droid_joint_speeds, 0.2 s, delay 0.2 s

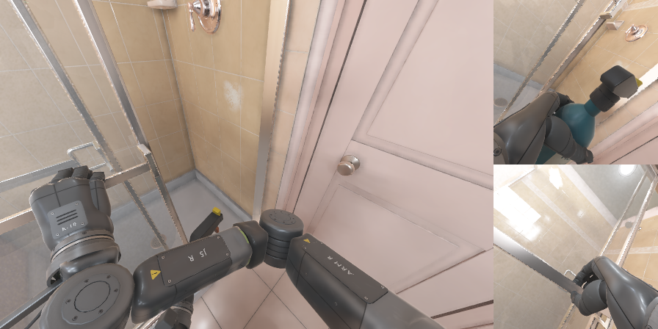R joints 75 -15 -79 109 -24 -84 67, 418 263 240, 74 43 -51, 44 26 86, 11, tips 10 38 121, 16 64 125, 3 65 126, -14 67 122, -28 60 109. L joints 13 37 -61 128 -58 -55 161, 406 44 -20, 61 -77 -19, -78 -62 -2, 75, tips 15 5 124, 21 -84 125, 4 -85 126, -13 -88 122, -28 -87 109. Torso joints 175. Base. Head -9 29. Camera 174 -12 487, 77 -13 -63, -15 -99 3

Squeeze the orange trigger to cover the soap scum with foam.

[0.00, 0.00, 0.00, 0.00, 0.00, 0.00, 0.00, 0.98, -0.045, -0.157, 0.081, -0.020, 0.119, 0.051, -0.006, 0.063, 0.030, -0.005, 0.027, 0.009, 0.000, 0.000, 0.000, 0.00, 0.00, 0.00, 0.00, 0.00, 0.00, 0.00, 0.38, 0.000, 0.000, 0.000, 0.000, 0.000, 0.000, 0.000, 0.000, 0.000, 0.000, 0.000, 0.000, 0.000, 0.000, 0.000, 0.000, 0.000, 0.000, 0.00, 0.00, 0.00]
